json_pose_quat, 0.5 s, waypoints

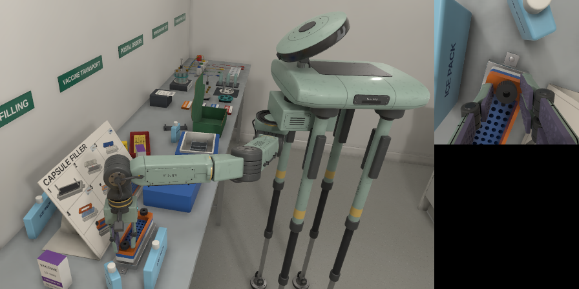R 736 397 89, 0 0 -100, 100 5 0, 33. Base. Camera 585 1128 820, -12 -87 -48, -99 10 6
{"arm": {"position": [0.736, 0.397, 0.089], "rotation": [0.001, -0.688, -0.725, 0.000], "gripper": 0.033}, "base": [0.000, 0.000, 0.000]}

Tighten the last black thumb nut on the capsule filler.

{"arm": {"position": [0.736, 0.397, 0.090], "rotation": [0.001, -0.375, -0.927, 0.000], "gripper": 0.015}}
